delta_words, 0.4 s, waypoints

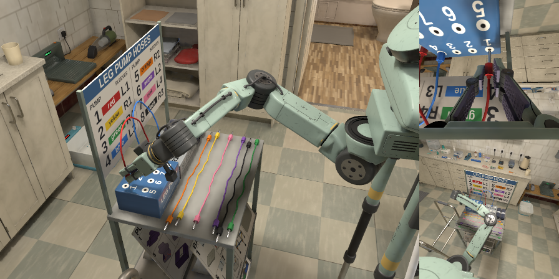R -231 705 777, -62 72 31, -43 2 -90, 15. Camera 858, 0 60 80, 100 1 0

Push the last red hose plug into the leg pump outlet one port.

R left 13 down 3 away 7 tipaway 0 close 9
